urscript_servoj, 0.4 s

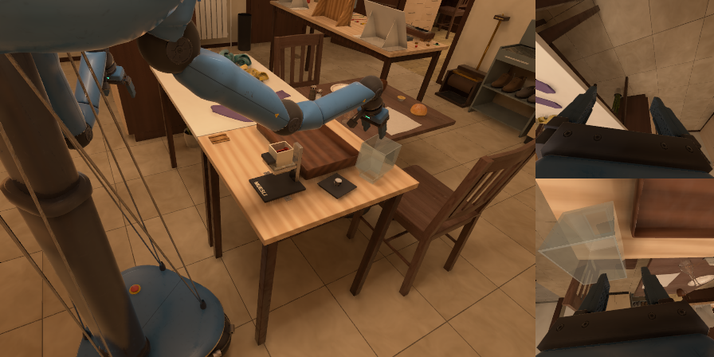R joints 33 46 56 5 -71 -10, 694 -591 980, 47 -21 -86, 40 92 0, 56. L joints 24 2 129 0 -105 0, 452 382 980, 38 17 -91, -41 91 0, 94. Torso joints 704. Base. Camera -412 -634 1555, 72 29 -63, 42 -90 6
servoj([0.5750, 0.8044, 0.9706, 0.0892, -1.2387, -0.1709]) # right
rq_move(102) # right
servoj([0.4208, 0.0264, 2.2455, -0.0004, -1.8379, -0.0035]) # left
rq_move(0) # left
set_torso([0.704])
set_base([0.000, 0.000, 0.0000])

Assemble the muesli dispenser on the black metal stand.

servoj([0.5752, 0.7990, 0.8450, 0.0945, -1.1083, -0.1842]) # right
rq_move(141) # right
set_base([0.000, 0.000, -0.0001])
